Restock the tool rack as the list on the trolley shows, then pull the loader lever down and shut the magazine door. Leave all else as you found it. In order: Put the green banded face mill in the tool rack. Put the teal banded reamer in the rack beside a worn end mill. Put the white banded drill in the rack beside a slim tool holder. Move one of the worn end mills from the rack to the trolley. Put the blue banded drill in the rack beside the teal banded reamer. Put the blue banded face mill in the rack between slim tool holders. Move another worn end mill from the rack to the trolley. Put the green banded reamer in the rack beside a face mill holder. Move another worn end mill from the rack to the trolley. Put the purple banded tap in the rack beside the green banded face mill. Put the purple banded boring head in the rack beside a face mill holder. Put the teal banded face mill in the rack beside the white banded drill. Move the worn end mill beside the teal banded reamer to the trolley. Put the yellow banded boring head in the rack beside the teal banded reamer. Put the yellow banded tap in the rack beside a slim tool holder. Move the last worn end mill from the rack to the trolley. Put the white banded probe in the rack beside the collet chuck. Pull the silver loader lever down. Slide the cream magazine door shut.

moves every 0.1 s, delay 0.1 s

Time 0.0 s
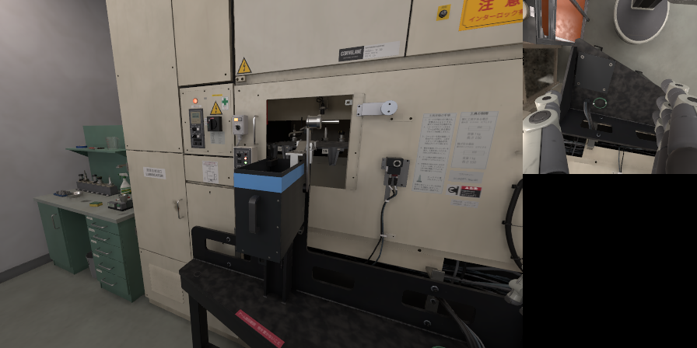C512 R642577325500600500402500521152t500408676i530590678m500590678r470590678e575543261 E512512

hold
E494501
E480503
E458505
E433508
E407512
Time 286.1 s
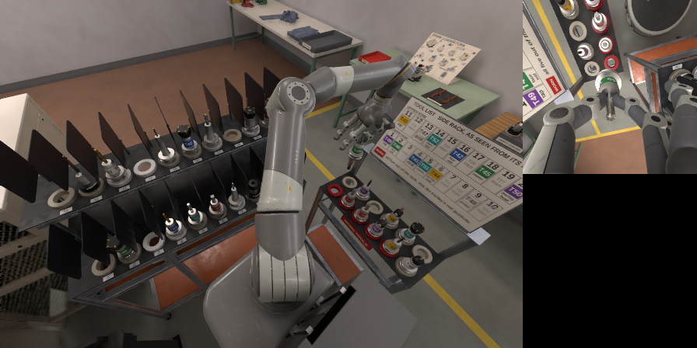C552 R604649414500600501402500479005t500484675i530595676m500512678r470595676e518579367 E460552

R472443484500478500500
R471441483500477500500
R469442482499477500500
R465446484499477500500
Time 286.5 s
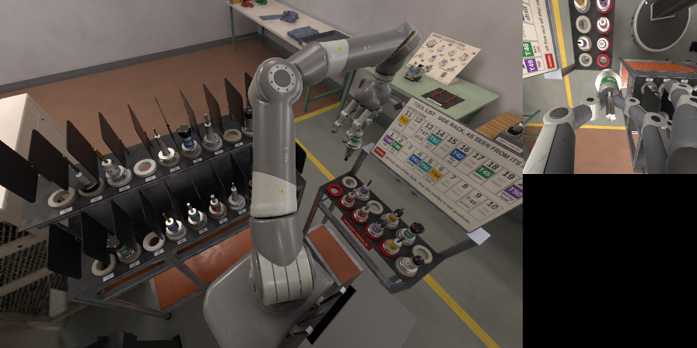C552 R592626408501600501415501448005t500484675i530595676m500512678r470595676e507564359 E460552

R461451487499477500500
R456459489499476500500
R451466491499476501500
R445475493499476501500e466486474
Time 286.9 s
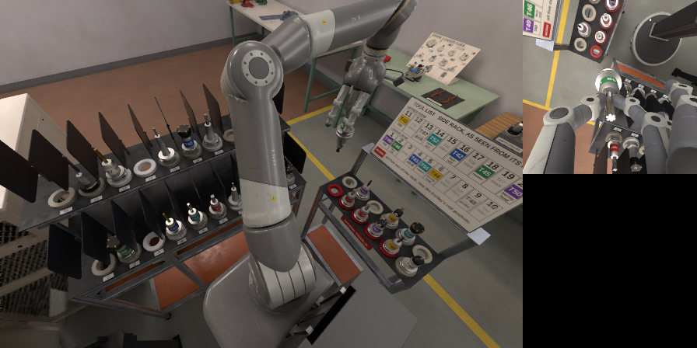C552 R574608402501600501438501421005t500484675i530595676m500512678r470595676e495552347 E460552

R441482496499476500500e463490474
R437489499499477500500
R436493500499477500500
R436496500499477500500
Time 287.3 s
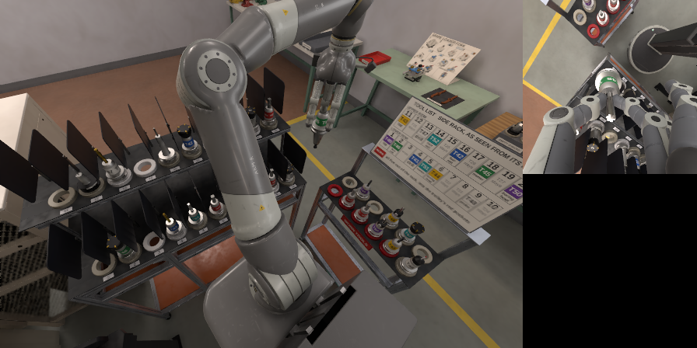C552 R549602401501600501470501405005t500484675i530595676m500512678r470595676e479547335 E460552

R435496500499477501500
R434496500499477501500
R435496501500477500500
R435496501500478500500e477502475
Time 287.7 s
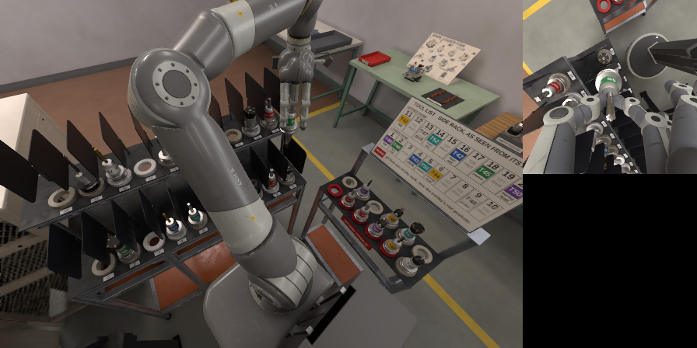C552 R521602401500600500504500400005t500484675i530595676m500512678r470595676e465545322 E460552

R436496501499478501500e481502478
R442496504499478501500e488501483
R449496508500480501500e493501490
R456496514500485501500e497502499
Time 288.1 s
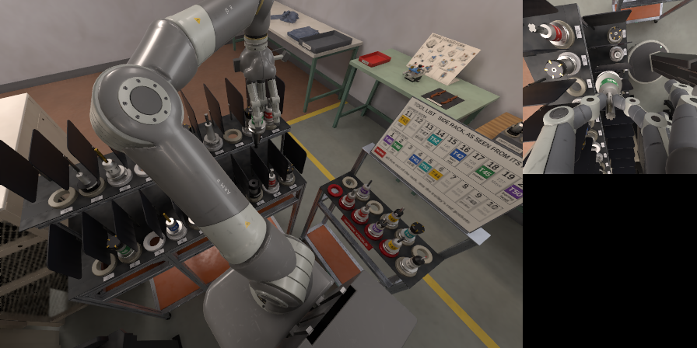C552 R494602403501600500537500407005t500484675i530595676m500512678r470595676e457546313 E460552

R462496520500490501500e500503508
R466496527500495500500e503507517
R470496532e505510525
R475497533501500501500e507510528
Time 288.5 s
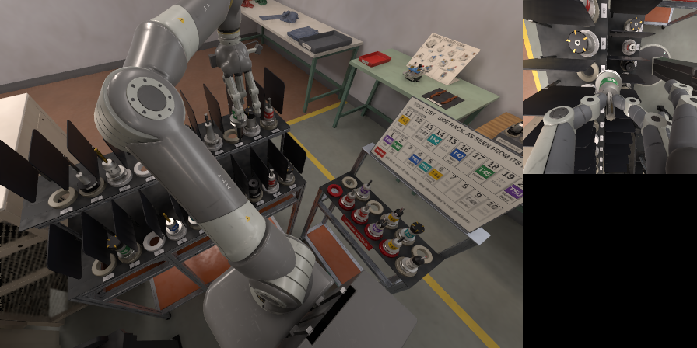C552 R477602412501600499549499413005t500484675i530595676m500512678r470595676e456549316 E460552

R481497531e509510527
R487501524501500501500e506511522
R491507518e502510516
R494516511e497509508
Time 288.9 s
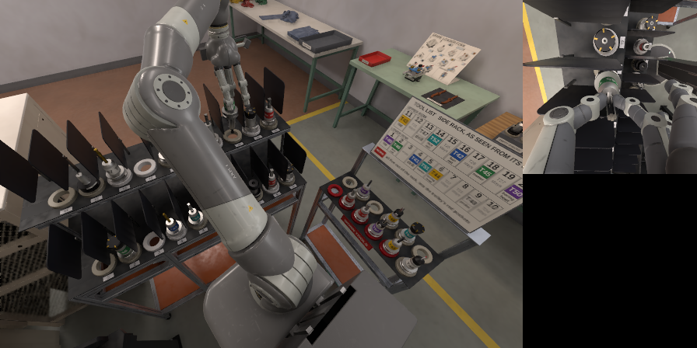C552 R469604425501600499549499413005t500484675i530595676m500512678r470595676e458554328 E460552

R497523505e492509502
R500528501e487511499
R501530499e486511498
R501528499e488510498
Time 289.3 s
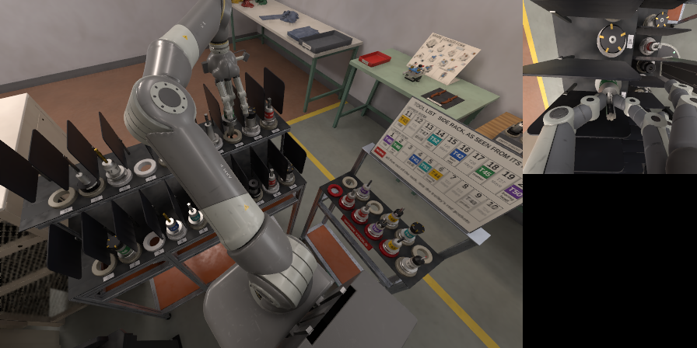C552 R468617427500600499549499413005t500484675i530595676m500512678r470595676e455559331 E460552

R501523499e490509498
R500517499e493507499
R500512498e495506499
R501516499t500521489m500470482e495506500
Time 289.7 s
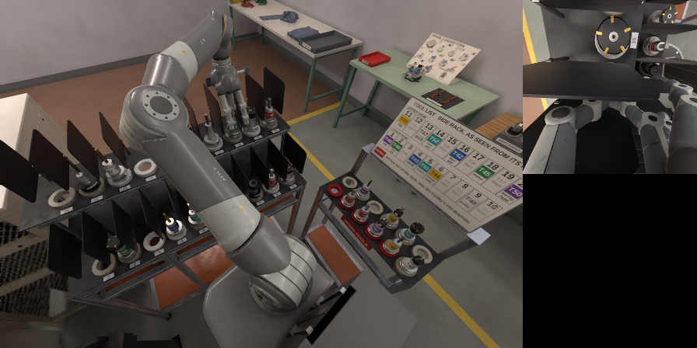C552 R468627428500600500549500413000t500488674i530595676m500505674r470595676e450563331 E460552

R502516501t500520490m500471483
Rt500513493i500508496m500481489r500507497
Rt500498499i500517491m500501499r500520489
Rt500488502i500522487m500516503r500522486
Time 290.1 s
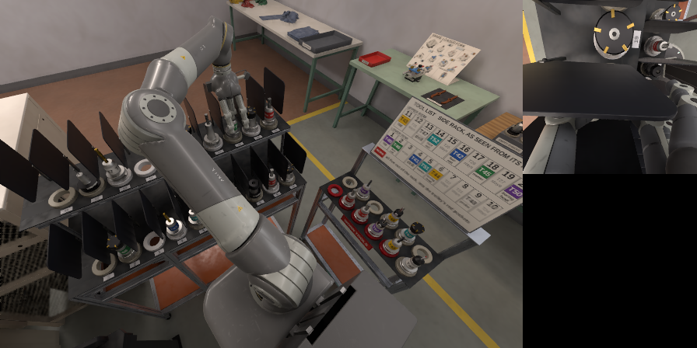C552 R468631428500600500549500413000t500488674i530598675m500505675r470599675e449565331 E460552

Rt500487502i500519487m500518503r500522484
Rt500488503i500514489m500517504
Ri500509492
Rt500497501m500502501
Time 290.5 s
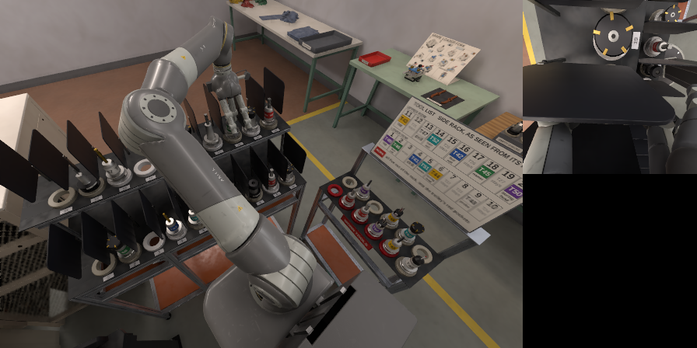C552 R468631428500600500549500413023t500476676i530621660m500523678r470623658e448565330 E460552

Rt500499500m500499500
R500501500
hold
R500501500
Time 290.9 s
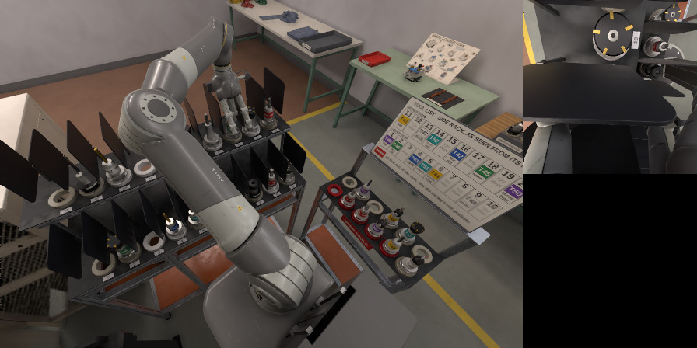C552 R468631428500600500549500413025t500475676i530624657m500523679r470624657e448565331 E460552

hold
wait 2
R501491500
R500479500
R500463500
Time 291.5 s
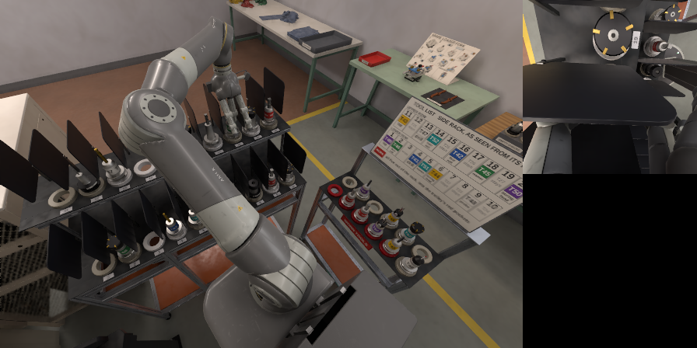C552 R468630428500600500549500413025t500475676i530624657m500523679r470624657e449565331 E460552

R501451501
R506445503
R513447507
R528462515
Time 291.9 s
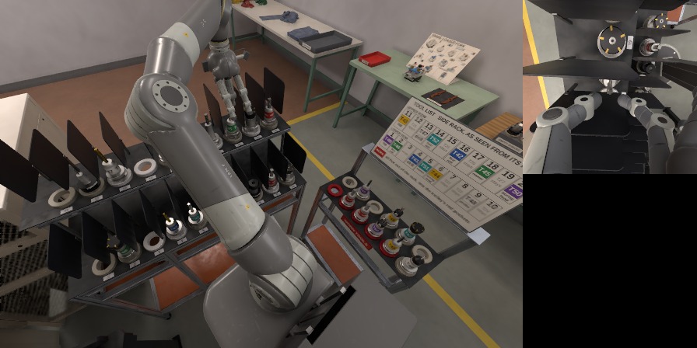C552 R469610428500600500549500413025t500475676i530624657m500523679r470624657e457557331 E460552

R542479523t500499500m500501500
R552493530
R557502533
R555505531
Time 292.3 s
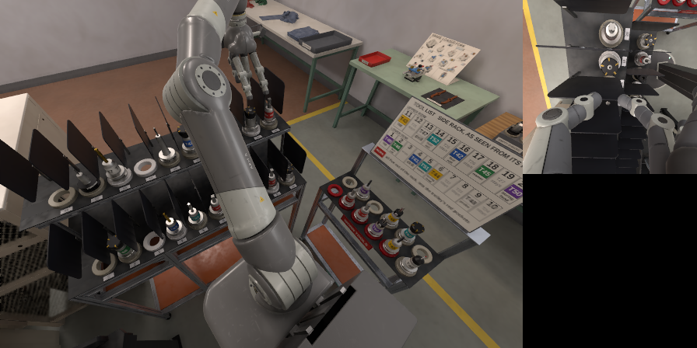C552 R485599437501600500549500413026t500474676i530624657m500524679r470624657e473557343 E460552

R548504527
R535502520
R523502513
R510501506
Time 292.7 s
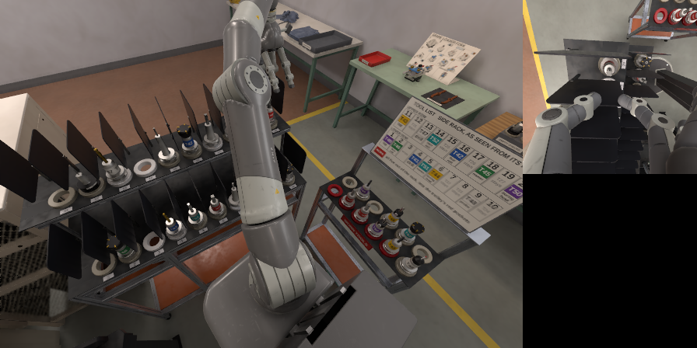C552 R506601448500600499549499413027t500474676i530624657m500524679r470624657e491564356 E460552

R502500502
hold
hold
hold
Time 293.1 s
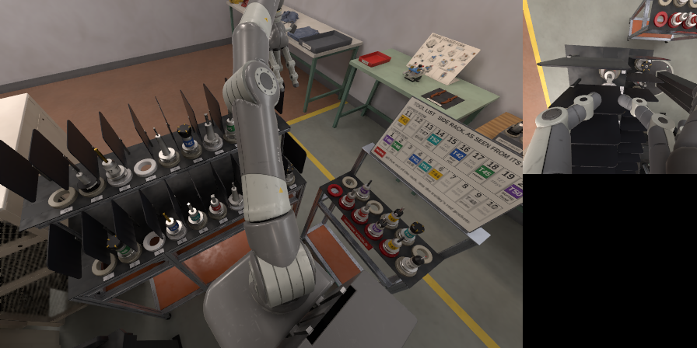C552 R509601450500600500549500413027t500474676i530624657m500524679r470624657e495565359 E460552

hold
R500499500
R500499501
hold
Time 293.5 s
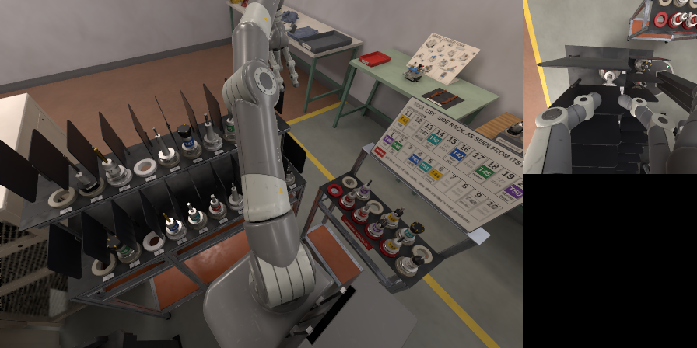C552 R509601450500600500549500413027t500474676i530624657m500524679r470624657e495565359 E460552

hold
hold
hold
R500508500
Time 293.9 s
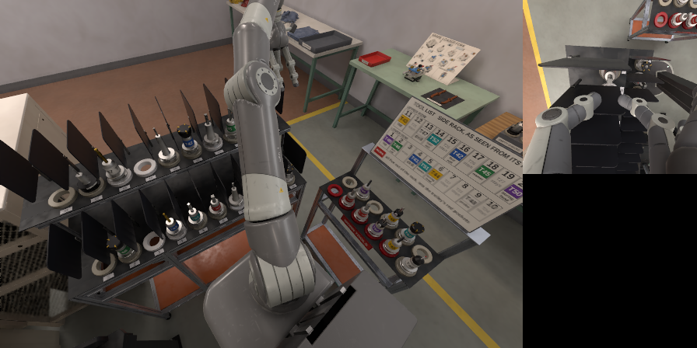C552 R509601451500600500549500413027t500474676i530624657m500524679r470624657e495565359 E460552

R500519500
R499533500
R499543500e468510497
R500548500
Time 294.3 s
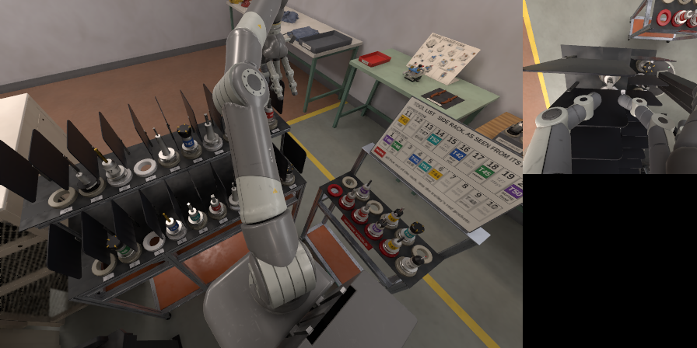C552 R509612451500600500549500413027t500474676i530624657m500524679r470624657e489566358 E460552

R500547500
R500536499
R500523499
R500511500
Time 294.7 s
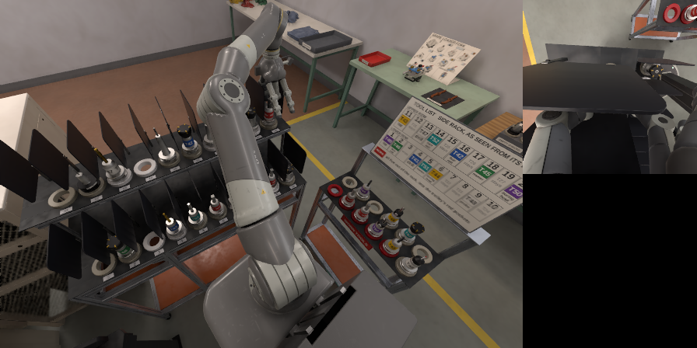C552 R509630451500600500549500413027t500474676i530624657m500524679r470624657e478572358 E460552

hold
hold
Rt500505500m500495500
Rm500494500
Rt500505500m500494500
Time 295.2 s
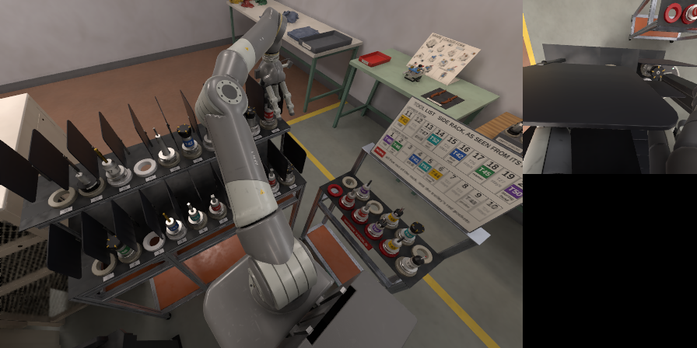C552 R509631451500600500549500413026t500474676i530624657m500523679r470624657e477573358 E460552

Rt500505500m500494500
Rt500505500m500494500
Rt500505500m500498499
Rt500501500m500497499
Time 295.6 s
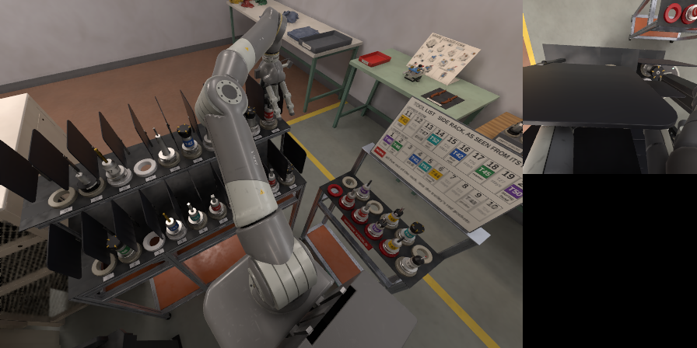C552 R509631451500600500549500413014t500480676i530624657m500517679r470624657e477573358 E460552

Rt500510496i500498502m500483493r500497503
Rt500519491i500496504m500468484r500494505
Rt500525487i500493506m500459476r500493506
Ri500492506m500461477r500492506
